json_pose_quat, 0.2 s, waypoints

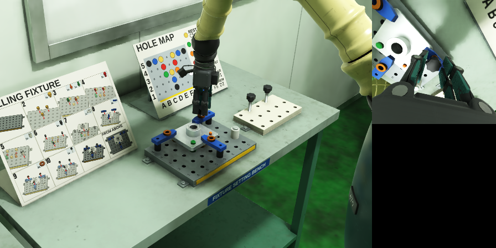R 539 -642 109, 0 0 -100, -16 -99 0, 37. Camera 488 776 913, 6 -85 -53, -100 -9 3
{"arm": {"position": [0.539, -0.642, 0.109], "rotation": [0.001, 0.997, -0.079, 0.001], "gripper": 0.037}}

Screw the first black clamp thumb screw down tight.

{"arm": {"rotation": [0.001, 0.988, 0.156, 0.001]}}
